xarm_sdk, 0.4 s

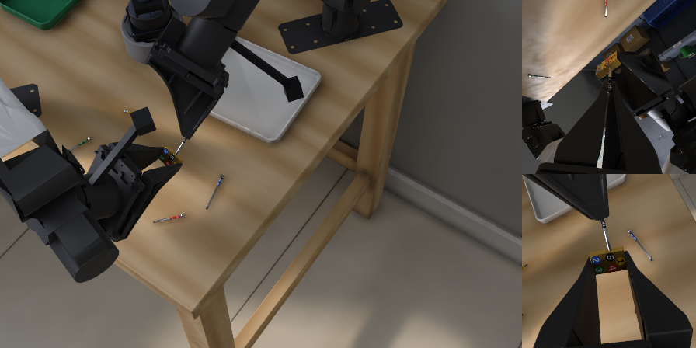R 298 -34 897, -37 65 -66, 89 45 -5, 30. L 281 6 927, 27 -68 -68, 82 -21 53, 4. Camera 826 -34 1676, -51 12 -85, 28 96 -3
right.set_servo_cartesian([297.7, -33.6, 896.9, -175.3, -48.2, 113.1])
right.set_gripper_position(337)
left.set_servo_cartesian([281.0, 5.6, 927.0, 142.0, 29.8, 54.5])
left.set_gripper_position(45)

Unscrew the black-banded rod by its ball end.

right.set_servo_cartesian([297.7, -33.5, 897.2, -175.3, -48.4, 113.1])
right.set_gripper_position(222)
left.set_servo_cartesian([282.8, 6.0, 928.4, 183.7, 47.5, 117.5])
left.set_gripper_position(0)
